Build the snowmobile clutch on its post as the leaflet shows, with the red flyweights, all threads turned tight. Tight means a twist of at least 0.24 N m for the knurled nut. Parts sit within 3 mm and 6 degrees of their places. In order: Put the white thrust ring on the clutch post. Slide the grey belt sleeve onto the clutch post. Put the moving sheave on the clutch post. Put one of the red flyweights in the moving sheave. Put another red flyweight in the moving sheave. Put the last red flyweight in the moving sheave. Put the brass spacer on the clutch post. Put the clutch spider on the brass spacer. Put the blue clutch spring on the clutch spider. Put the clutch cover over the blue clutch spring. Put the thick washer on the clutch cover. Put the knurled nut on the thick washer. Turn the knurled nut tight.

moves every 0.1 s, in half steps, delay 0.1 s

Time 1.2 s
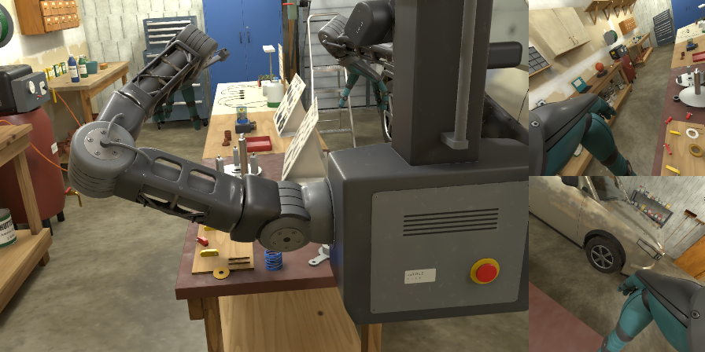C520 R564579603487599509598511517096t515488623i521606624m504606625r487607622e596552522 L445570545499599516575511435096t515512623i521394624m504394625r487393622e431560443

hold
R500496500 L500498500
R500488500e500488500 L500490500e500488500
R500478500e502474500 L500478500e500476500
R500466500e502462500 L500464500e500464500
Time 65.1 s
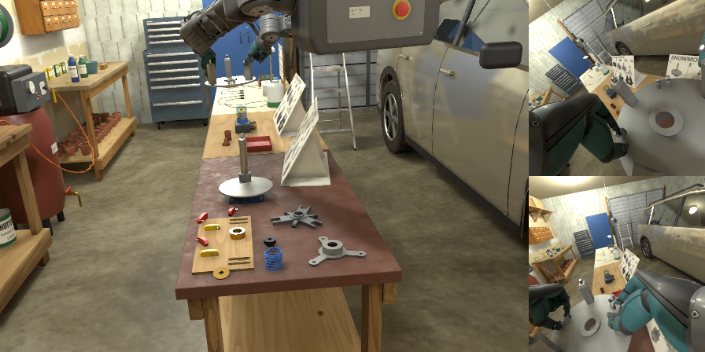C520 R480559725436571529541500591007t515532624i515563625m506545563r490543556e590520673 L443573743499600500477500403012t515473624i515437625m507455563r490457555e452522632

R498488500e498494500 L500484502e500492500
Re500498500 Le498498500
R498494502
hold
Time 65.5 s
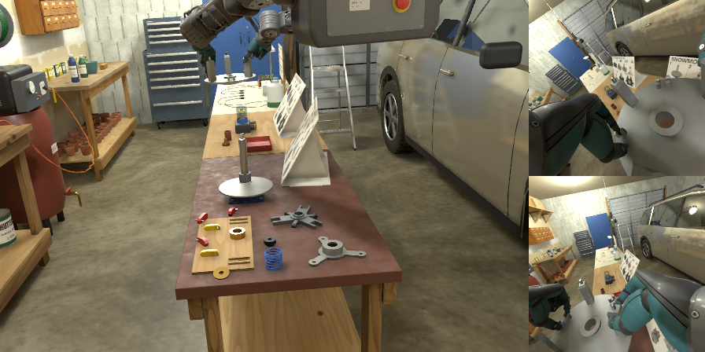C520 R480557725436571529541500591007t515532624i515563625m506545563r490543556e590518673 L443570743499600500477500403012t515473624i515437625m507455563r490457555e452520632

hold
hold
R504508485500496502500 L502502482500494500500
R510520466500490502500 L504514455500488500500
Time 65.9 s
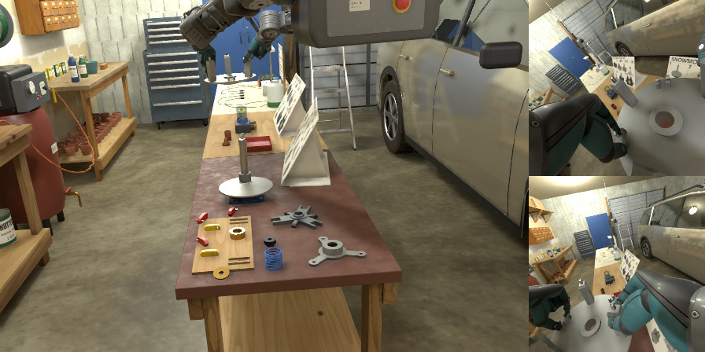C520 R480557725436571529541500591007t515532624i515563625m506545563r490543556e590518673 L443570743499600500477500403012t515473624i515437625m507455563r490457555e452520632

R516534451500486500500e537518505 L507530430500484500500
R515534448500484500500e537516505 L508532426500482500500
R515534450500482500500e539516505 L510528426500482500500
R517536447500482500500e537518503 L512530426500482498500
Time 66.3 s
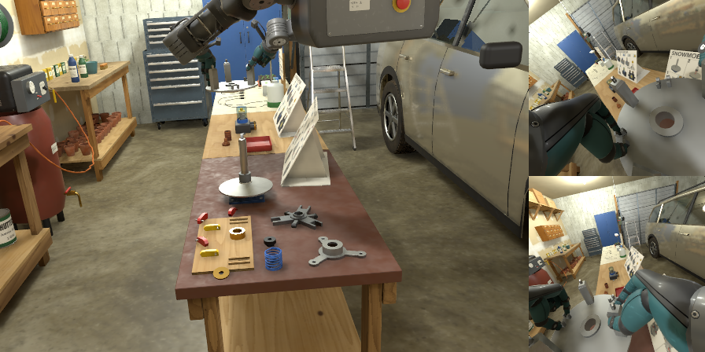C520 R483564715433571522531500595007t515532624i515563625m506545563r490543556e596522674 L445577729498600500488500401012t515473624i515437625m507455563r490457555e441530617

R517534447500484500500 L512532424500484498500e461518422
R515536448498484500500 L512530426500484500500e466512426
R513536448498482500500 L512530426500482500500e470510429
R513536448500482500500 L512532426498482500500e477508432
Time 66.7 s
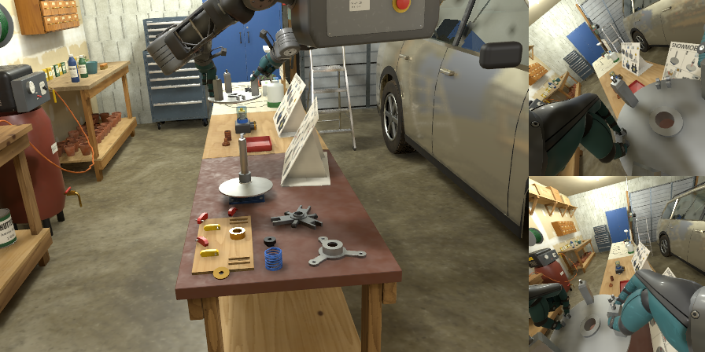C520 R486572704431571514520500598007t515532624i515563625m506545563r490543556e604525674 L447585713498600501499500400012t515473624i515437626m507455563r490457555e433534601

R513536446500482502500 L514532425498482500500e479504434
R511536446500484502500 L512530426500484500500
R511536446500484500500 L514532425500484498500
R511536446500484500500 L514532425500482498500
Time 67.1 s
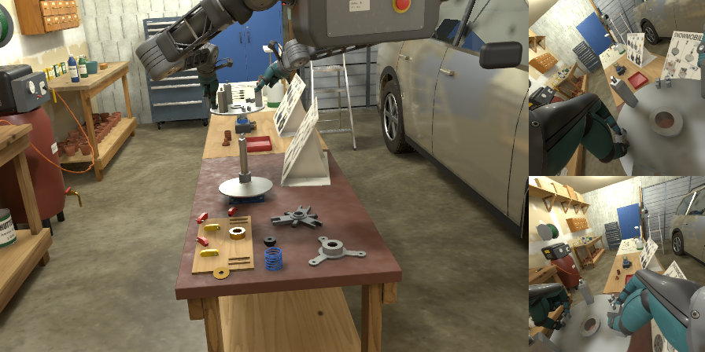C520 R489580693430571506508499600007t515532624i515563625m506545563r490543556e610529673 L449594696498600500511500401012t515473624i515437626m507455563r490457555e429536586

R511534448498482500500e519514493 L516530427500482500500
R509534450498484500500e515512494 L515528431500484500500
R507526461500486500500e509510495 L513522446500486500500
R502520469500490500500e507510495 L509514462500490500500
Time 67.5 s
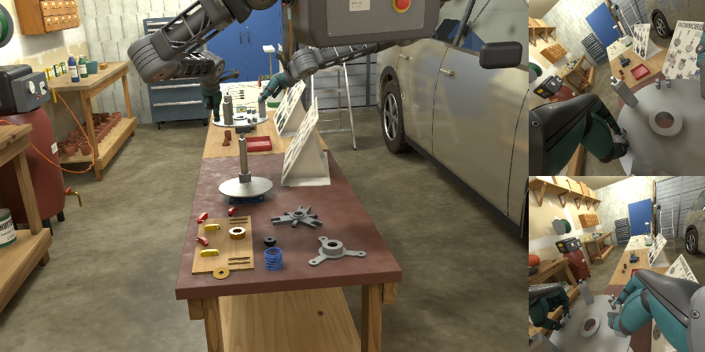C520 R492587683430571498497500600007t515532624i515563625m506545563r490543556e614533672 L452601681499600500522500403012t515473624i515437626m507455563r490457555e426535574

R500508484e502506498 L506504483t510475491i504521492
Re500502498
hold
hold
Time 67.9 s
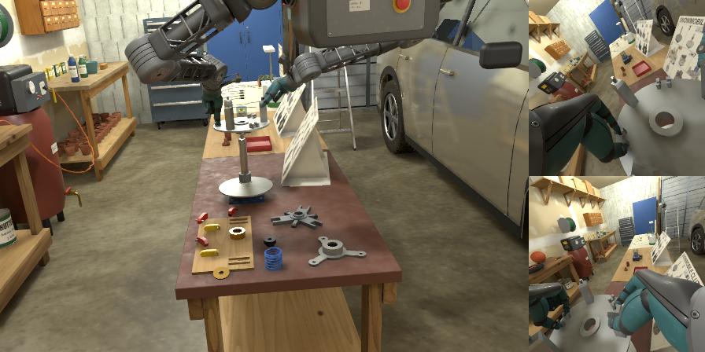C520 R493589680430571496494500600007t515532624i515563625m506545563r490543556e615534671 L453603677499600500525500403012t515473624i516437626m507455563r490457555e426535570

hold
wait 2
R494510497498498502500 L500504502
R493524495 L498516500498498500500
R493532495 L500526500
